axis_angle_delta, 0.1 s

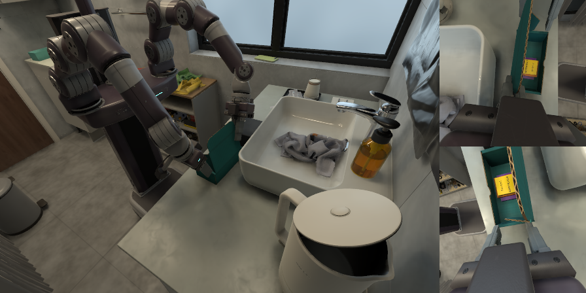R 531 -84 66, -2 40 -91, 100 3 0, 54. L 557 81 103, 18 -50 -85, -98 -2 -20, 7. Base. Camera 911 -391 559, -52 56 -64, 77 63 -7

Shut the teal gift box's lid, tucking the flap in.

right position: 0.2 0.2 -1.1; rotation: 0.08 -0.27 0.96 0.4
left position: 0.0 0.0 0.0; rotation: -0.95 -0.29 0.10 0.2; gripper: 0.4
base: 0.0 0.0 0.0
